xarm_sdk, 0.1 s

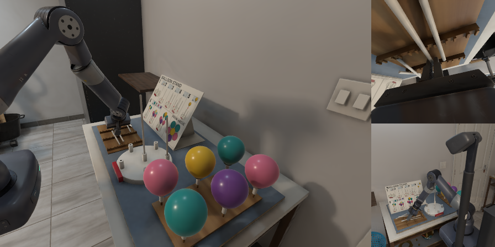R 479 335 874, 0 61 -79, -100 1 1, 6. Base. Camera 321 -549 1340, 50 74 -45, 84 -54 5
arm.set_servo_cartesian([479.1, 335.4, 873.8, 179.4, 37.4, -90.7])
arm.set_gripper_position(43)
base.move(0.0, 0.0, 0.0)

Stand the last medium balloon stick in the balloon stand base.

arm.set_servo_cartesian([479.9, 332.8, 896.6, 179.5, 36.7, -90.4])
arm.set_gripper_position(0)
base.move(0.2, 0.0, 0.0)
